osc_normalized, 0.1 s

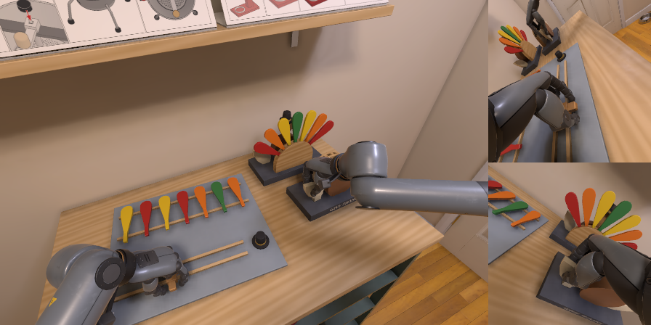R 583 -204 89, 7 6 -100, 100 2 7, 7, tips 16 34 124, 24 56 126, 6 58 124, -14 43 56. L 485 219 30, 2 0 -100, -29 96 -1, 15, tips 17 -24 123, 25 -68 125, 6 -44 75, -13 -40 67. Camera 195 109 592, 73 -22 -64, -33 -94 -5

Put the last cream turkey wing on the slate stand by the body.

[-0.002, -0.001, -0.018, 0.000, 0.000, 0.000, 1.00, 0.000, 0.000, 0.000, 0.000, 0.000, 0.000, 0.000, 0.000, 0.000, 0.000, 0.000, 0.000, 0.000, 0.000, 0.000, 0.000, 0.000, 0.000, 0.69, 0.000, 0.000, 0.000, 0.000, 0.000, 0.000, 0.000, 0.000, 0.000, 0.000, 0.000, 0.000]
